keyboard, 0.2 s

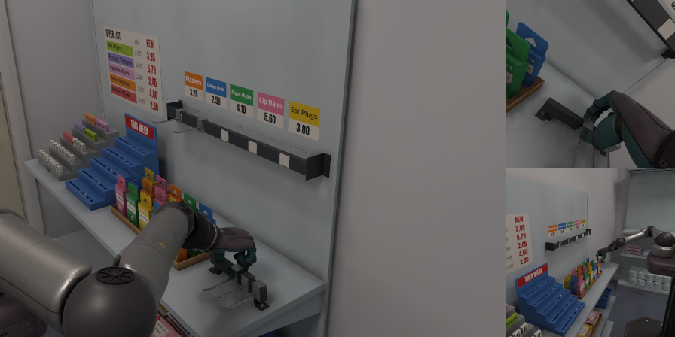R -26 589 876, 19 97 15, 75 -24 61, 16, tips 15 29 124, 24 60 126, 7 60 126, -10 40 65, -22 39 59. Base. Camera 642, 0 37 93, 100 -1 0

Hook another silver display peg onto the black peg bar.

> r1 x15 thumb 0 2 -1 index 0 -1 0 middle 0 -1 -1 ring 0 0 -1 little 0 0 -1
